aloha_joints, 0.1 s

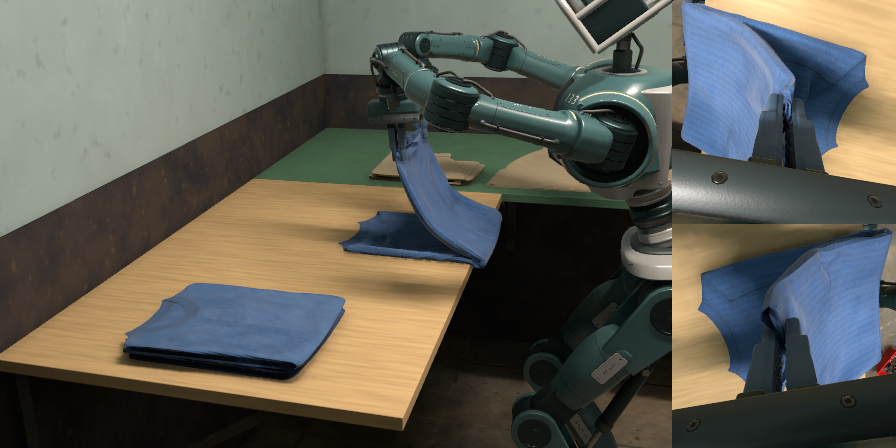R joints 107 27 -91 86 109 -100 -29, 471 -103 1030, -8 0 -100, -100 0 8, 5. L joints 108 28 -92 86 110 -100 -31, 474 111 1031, -8 0 -100, 100 0 -8, 5. Torso joints 330. Base. Camera 61 1836 1489, 29 -90 -33, -95 -30 -3
[1.885, 0.483, -1.602, 1.492, 1.914, -1.745, -0.535, 0.04, 1.873, 0.463, -1.583, 1.497, 1.902, -1.754, -0.506, 0.05, 0.330, 0.000, 0.000, 0.000]

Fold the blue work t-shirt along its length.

[1.861, 0.460, -1.640, 1.431, 1.906, -1.718, -0.586, 0.00, 1.834, 0.439, -1.600, 1.435, 1.878, -1.740, -0.552, 0.06, 0.331, 0.000, 0.000, 0.000]
